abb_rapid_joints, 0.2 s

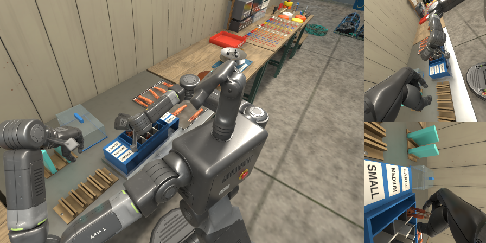R joints 91 -6 -95 99 37 -97 45, 440 120 1012, 47 -48 -74, 71 70 0, 23, tips 13 16 124, 16 63 126, 6 45 64, -10 42 57, -21 41 52. L joints -5 79 56 119 119 -102 -14, 262 380 1181, 0 0 -100, -64 77 0, 10, tips 15 -29 124, 16 -65 126, 6 -43 74, -10 -40 66, -21 -40 59. Torso joints 315. Base. Camera -263 421 1753, 54 -50 -68, -63 -78 7
T_ROB_R: MoveAbsJ [91.2,-6.2,-94.6,98.8,36.7,-96.9,44.5], vmax, fine, tool0;
T_ROB_R: g_MoveTo 23.0;
T_ROB_R: Set_thumb [13.2,16.0,124.2];
T_ROB_R: Set_index [15.7,63.1,125.5];
T_ROB_R: Set_middle [6.3,44.9,64.2];
T_ROB_R: Set_ring [-9.7,42.1,57.5];
T_ROB_R: Set_little [-20.9,41.0,52.3];
T_ROB_L: MoveAbsJ [-5.4,79.4,55.9,118.6,118.8,-102.2,-14.1], vmax, fine, tool0;
T_ROB_L: g_MoveTo 10.3;
T_ROB_L: Set_thumb [14.8,-28.6,124.3];
T_ROB_L: Set_index [15.5,-64.6,125.8];
T_ROB_L: Set_middle [6.4,-43.3,74.3];
T_ROB_L: Set_ring [-9.7,-39.9,66.0];
T_ROB_L: Set_little [-21.4,-39.5,59.1];
Set_torso [315.0];
Set_base [0.0,0.0,0.0];

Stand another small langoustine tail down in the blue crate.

T_ROB_R: MoveAbsJ [91.2,-6.4,-94.6,98.1,36.6,-96.5,44.2], vmax, fine, tool0;
T_ROB_R: g_MoveTo 22.9;
T_ROB_R: Set_thumb [13.1,16.2,124.2];
T_ROB_R: Set_index [15.6,62.8,125.5];
T_ROB_R: Set_middle [6.3,45.0,64.2];
T_ROB_R: Set_ring [-9.8,42.3,57.1];
T_ROB_R: Set_little [-20.6,41.0,53.2];
T_ROB_L: g_MoveTo 10.8;
T_ROB_L: Set_thumb [14.7,-28.4,124.3];
T_ROB_L: Set_index [16.1,-64.8,125.8];
T_ROB_L: Set_middle [6.3,-43.3,74.5];
T_ROB_L: Set_ring [-9.8,-40.6,65.5];
T_ROB_L: Set_little [-21.2,-39.5,58.5];
